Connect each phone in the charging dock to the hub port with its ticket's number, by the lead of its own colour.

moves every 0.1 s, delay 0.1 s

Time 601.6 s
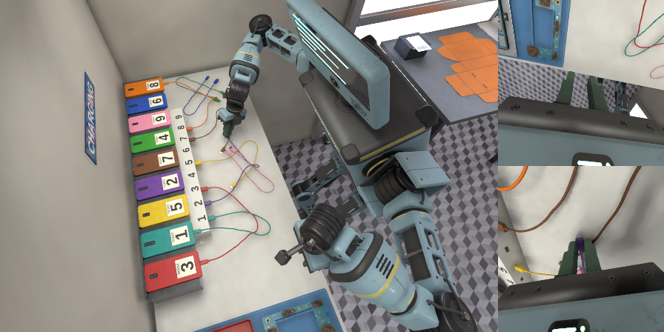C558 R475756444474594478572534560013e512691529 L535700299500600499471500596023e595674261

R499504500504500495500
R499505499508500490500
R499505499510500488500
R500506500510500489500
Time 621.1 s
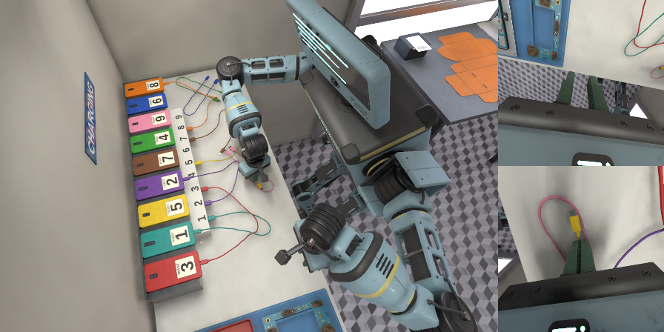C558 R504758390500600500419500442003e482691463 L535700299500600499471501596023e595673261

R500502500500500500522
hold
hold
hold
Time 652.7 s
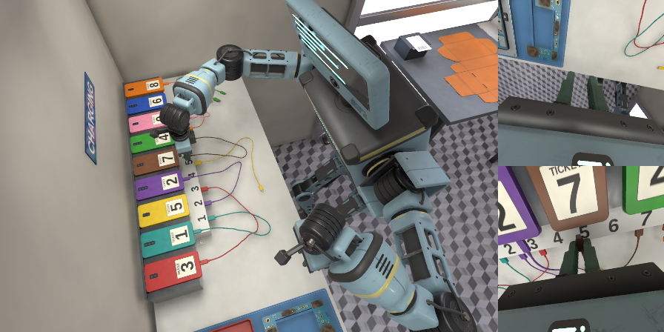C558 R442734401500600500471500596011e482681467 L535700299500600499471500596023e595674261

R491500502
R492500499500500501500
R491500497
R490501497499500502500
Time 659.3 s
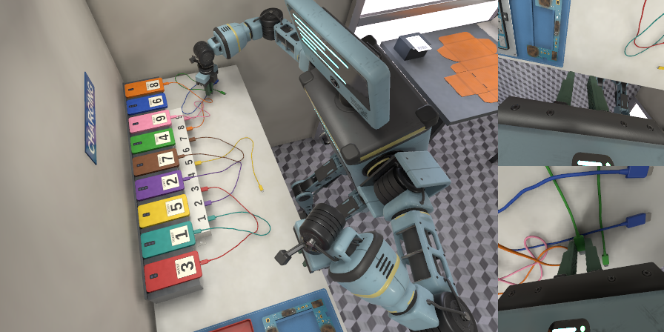C558 R451756506500600499546500589015e523688536 L535700299500600499471501596023e595673261

R482510508
R491508505
R497503501
hold
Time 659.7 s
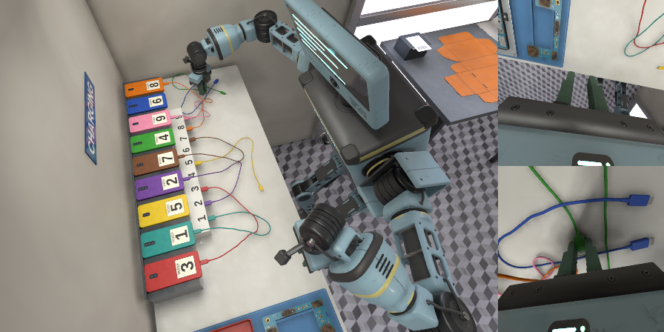C558 R445759509500600500546500589015e517688532 L535700299500600499471500596023e595674261

hold
hold
R500501500500500500512
hold
hold
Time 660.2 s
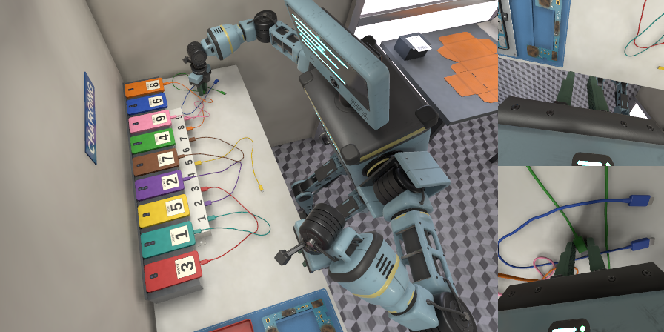C558 R445759509500600500546500589027e517688532 L535700299500600499471500596023e595674261

hold
R500498501
R501486501
R502471501
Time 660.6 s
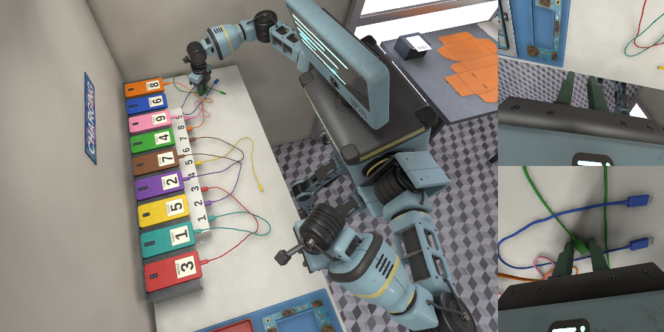C558 R445758509500600500546500589027e517688532 L535700299500600499471500596023e595674261

R504459503500505500500
R506456506500513500500
R510470512499525500500
R513489518499536499500
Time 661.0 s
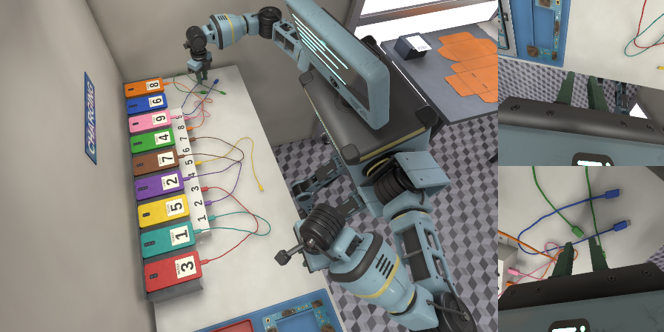C558 R447740511499600500558501581027e520685534 L535700299500600499471500596023e595674261

R513500520500541499500
R513503520500541499500
R513504519499541499500
R513504519499541499500
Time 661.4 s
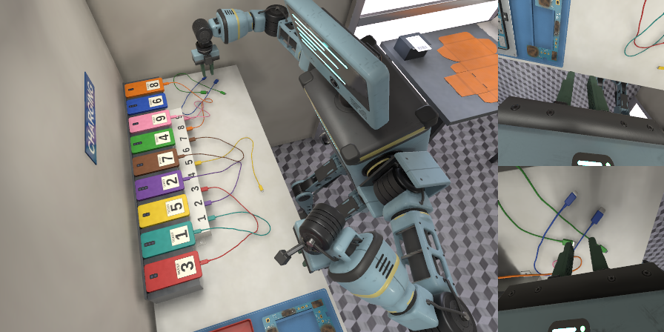C558 R453740520500600500594500533027e527685538 L535700299500600499471500596023e595674261

R513504519500541500500
R513504519500540500500
R511506516500534499500
R508508511500525499500
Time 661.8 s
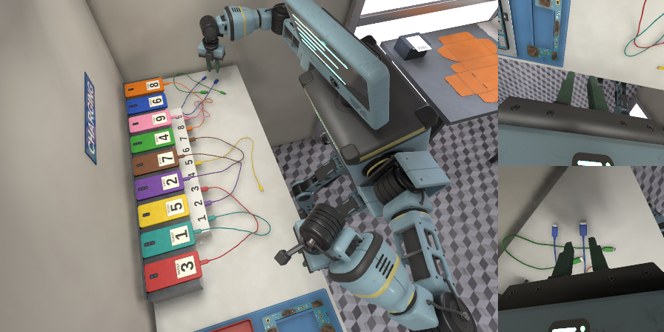C558 R459742528500600500596500473027e534686542 L535700299500600499471500596023e595674261

R504506506500513500500
hold
R500501500500500500500
hold
hold
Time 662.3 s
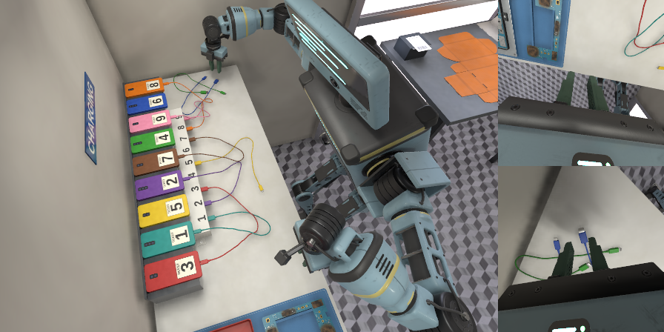C558 R460744530500600500590500457027e537686543 L535700299500600499471500596023e595674261

hold
R499511495500499500500
R497524490500497500500
R497530490
R498530494500498500500
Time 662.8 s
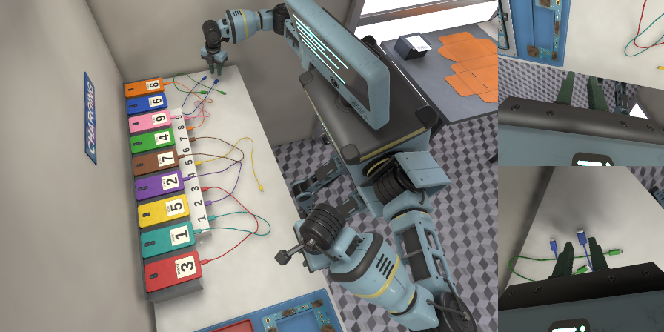C558 R460749528500600500591500459027e535686542 L535700299500600499471500596023e595674261

R499522497
R500513499
R501506500
hold
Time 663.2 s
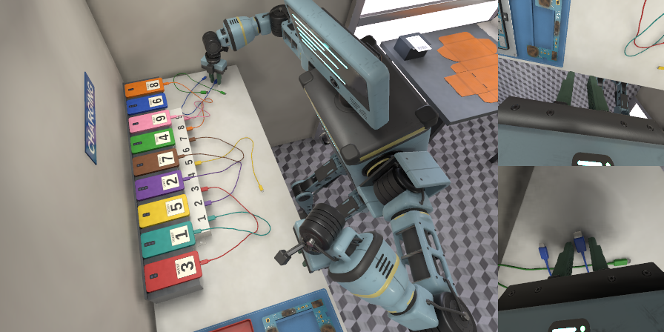C558 R459759527500600500592500460027e533688541 L535700299500600499471500596023e595674261

hold
R500504500500500500473
hold
hold
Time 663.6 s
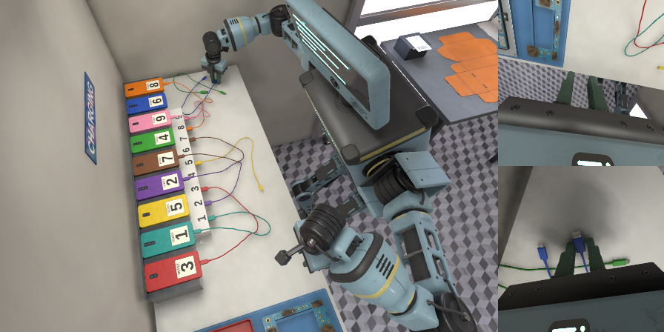C558 R460759526501600500592499460016e533688541 L535700299500600499471500596023e595674261

hold
R498501502
R500489502
R503474500500498501500
R514462493500492500500
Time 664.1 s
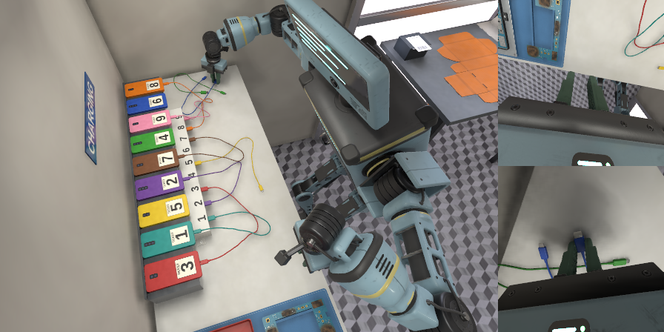C558 R459757527500600500592500460015e534687542 L535700299500600499471501596023e595674261

R525460486500485500500
R533467478500478500500
R538476472500472499500 L500500500
R536483464500469499500
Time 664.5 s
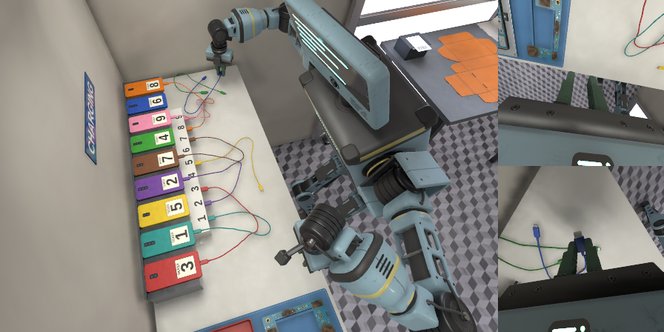C558 R469741521499600500598501481015e543685545 L535700299500600499471500596023e595674261

R531488456500469500500
R525492451500469500500
R521494449500469499500
R519495447500469499500
